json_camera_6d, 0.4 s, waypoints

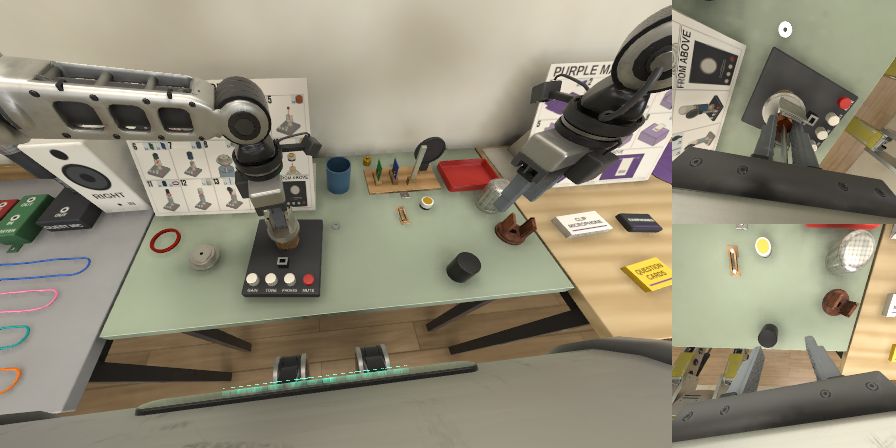R 308 -43 378, 0 57 82, 93 -29 20, 56. L -113 -18 445, 1 57 82, 26 79 -56, 19. Base. Head -6 55. Camera 477, 0 -57 -82
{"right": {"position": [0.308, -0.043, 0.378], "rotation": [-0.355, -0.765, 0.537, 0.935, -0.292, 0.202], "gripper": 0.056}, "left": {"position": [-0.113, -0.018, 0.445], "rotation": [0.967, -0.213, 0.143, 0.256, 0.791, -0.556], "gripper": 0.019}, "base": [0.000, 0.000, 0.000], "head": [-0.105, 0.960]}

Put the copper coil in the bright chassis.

{"right": {"position": [0.308, -0.043, 0.378], "rotation": [-0.355, -0.765, 0.537, 0.935, -0.292, 0.202], "gripper": 0.056}, "left": {"position": [-0.113, -0.015, 0.450], "rotation": [0.967, -0.213, 0.143, 0.257, 0.791, -0.555], "gripper": 0.030}, "base": [0.000, 0.000, 0.000], "head": [-0.105, 0.960]}
